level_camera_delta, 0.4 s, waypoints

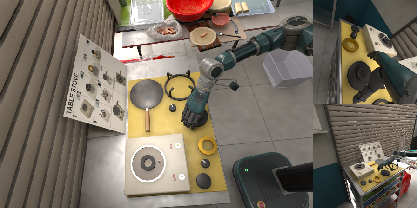R 105 718 307, 0 100 -2, -52 -2 -86, 96, tips 15 -26 114, 21 120 115, 4 120 116, -13 121 113, -28 117 92. Base. Camera 1622, -10 88 46, 99 12 0

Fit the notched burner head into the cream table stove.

R505514499500500498500t500505503i500496503m500496503r500495504l500496504 B500500500
